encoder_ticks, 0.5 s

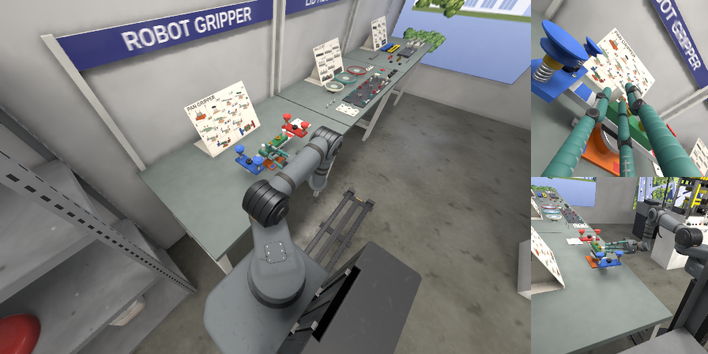R joints 37 53 75 104 55 110 -125, 486 -418 149, 100 0 0, 0 1 100, 33. Torso joints 814. Base. Camera -6 113 793, 44 -47 -77, -72 -69 0
2464,2650,2906,3228,2672,3299,620,33,814,0,0,2048

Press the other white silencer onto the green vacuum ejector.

2506,2718,2735,3347,2552,3313,664,64,814,0,0,2048
